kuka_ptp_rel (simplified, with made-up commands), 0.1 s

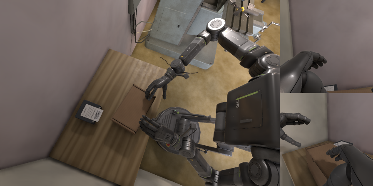R joints 72 49 -100 110 21 -2 92, 424 -10 156, -10 74 -67, 83 44 35, 96, tips 15 -12 123, 21 104 125, 4 106 125, -14 103 123, -28 105 102. L joints -8 19 -13 134 -12 -27 51, 443 140 235, 78 -42 -47, -59 -21 -78, 90, tips 15 6 124, 21 -100 125, 4 -99 125, -12 -99 122, -28 -99 105. Torso joints 336. Base. Camera 520 256 869, 1 -34 -94, -95 -30 10

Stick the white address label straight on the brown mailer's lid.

R: PTP_REL {A1 0.56, A2 0.07, A3 -0.27, A4 0.23, A5 0.27, A6 -0.09, A7 0.11}
L: PTP_REL {A1 0.05, A2 0.04, A3 0.02, A4 0.00, A5 0.06, A6 -0.04, A7 0.01}
L: GRIP(89.8)
